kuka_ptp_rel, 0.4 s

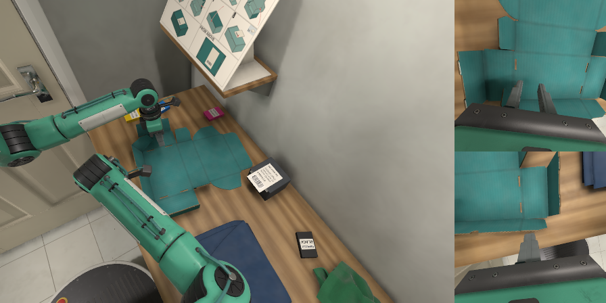R joints 50 -2 -98 95 34 -95 111, 378 142 109, 28 -6 -96, -18 -98 1, 0. L joints 15 24 -11 92 35 -97 -11, 558 315 93, 6 -17 -98, -40 -91 13, 30. Torso joints 831. Base. Camera 330 -204 803, 46 37 -81, 75 -64 13

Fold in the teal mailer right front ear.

R: PTP_REL {A1 -5.49, A2 -0.70, A3 -3.72, A4 -6.67, A5 -6.31, A6 4.26, A7 5.13}
R: GRIP(0.3)
L: PTP_REL {A1 -0.44, A2 -2.79, A3 -0.75, A4 -9.32, A5 -1.72, A6 7.55, A7 0.18}
SET_torso({t1 1.0})
